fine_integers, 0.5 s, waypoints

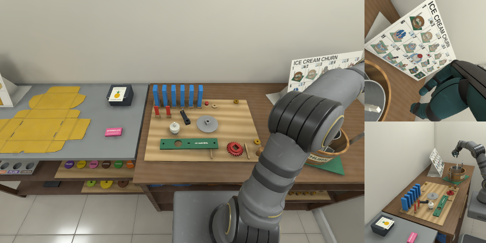R 430 -423 1131, -17 -44 -88, 94 -35 0, 8, tips 12 25 105, 13 54 106, 6 36 63. Base. Head 0 52. Camera 14 158 1542, 61 0 -79, 0 -100 0
43028,-42280,113057,23022,15994,-5861,775,1219,2479,10457,1257,5414,10563,559,3615,6266,0,0,0,-8,9089

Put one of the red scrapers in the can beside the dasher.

55230,-23796,106327,23530,18532,-3976,759,1203,2442,10464,1246,5402,10558,556,3620,6282,11,14,-1,-27,9080
